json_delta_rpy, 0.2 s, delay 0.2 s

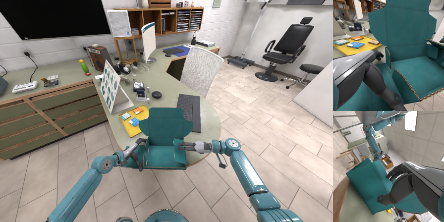R 433 -95 822, 30 72 -63, -20 69 69, 60, tips 15 9 124, 21 84 125, 4 85 125. L 424 122 761, -1 -70 -71, -100 1 1, 96, tips 15 36 106, 21 -130 107, 4 -131 108. Base. Camera 147 1 1376, 72 1 -70, 1 -100 0

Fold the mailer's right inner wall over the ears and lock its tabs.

{"right": {"grip": 0.62}, "left": {"position": {"x": -0.9, "y": -8.4, "z": 1.2}}}
